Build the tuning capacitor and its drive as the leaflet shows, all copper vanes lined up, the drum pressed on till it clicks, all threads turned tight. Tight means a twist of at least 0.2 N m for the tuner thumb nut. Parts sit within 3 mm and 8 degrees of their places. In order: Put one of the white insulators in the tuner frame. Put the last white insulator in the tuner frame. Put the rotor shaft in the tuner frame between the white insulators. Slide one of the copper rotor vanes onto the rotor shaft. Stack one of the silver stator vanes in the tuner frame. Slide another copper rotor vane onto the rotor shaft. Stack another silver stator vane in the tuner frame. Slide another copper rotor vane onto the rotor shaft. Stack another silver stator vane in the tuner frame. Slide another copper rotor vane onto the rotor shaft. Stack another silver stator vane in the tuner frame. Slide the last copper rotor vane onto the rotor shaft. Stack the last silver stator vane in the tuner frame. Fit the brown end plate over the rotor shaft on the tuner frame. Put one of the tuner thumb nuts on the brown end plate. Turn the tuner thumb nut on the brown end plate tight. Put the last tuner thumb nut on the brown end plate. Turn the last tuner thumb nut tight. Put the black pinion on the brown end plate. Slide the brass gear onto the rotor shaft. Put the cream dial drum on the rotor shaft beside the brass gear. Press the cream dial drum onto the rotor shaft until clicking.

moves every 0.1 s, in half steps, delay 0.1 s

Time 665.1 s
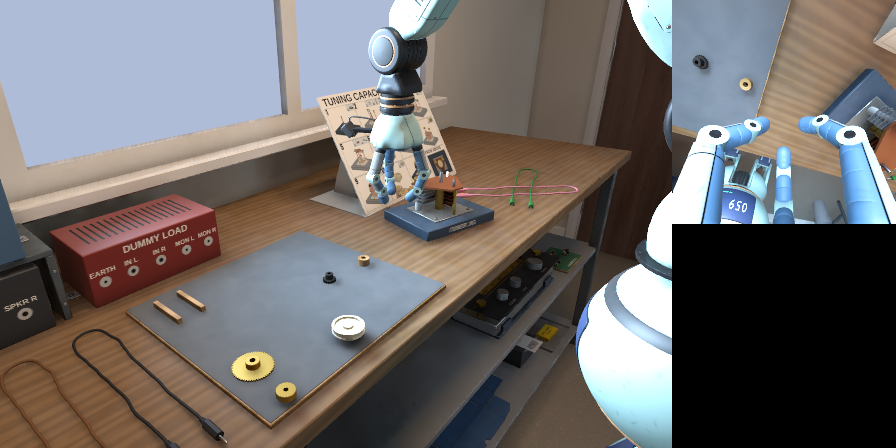C524 R524578451501600500574499567038t500473646i524514646m476513647e565453409

R450516391498430500500
R452516393498432502500
R450518389498430502500
R450518389498432500500
R450518393498434500500
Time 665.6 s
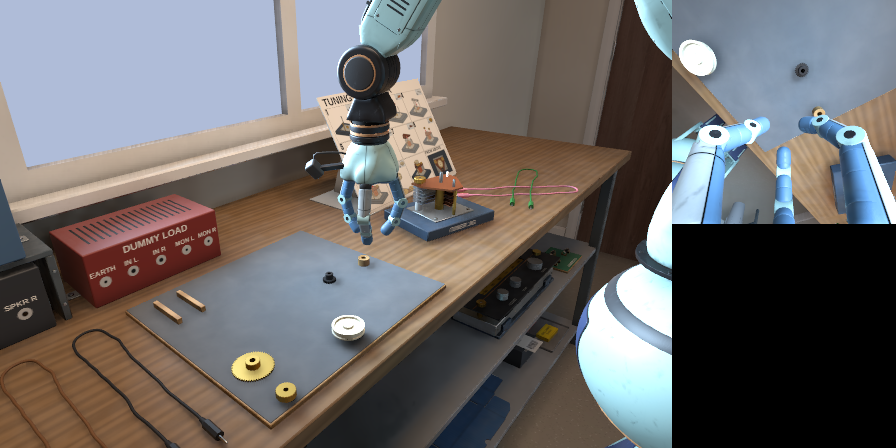C524 R510583420500600501516499599038t500473646i524514646m476513647e557453398

R448518391498430500500
R450518391498432500500
R450518391498432502500
R450518393498440502500
R450518393498448500500
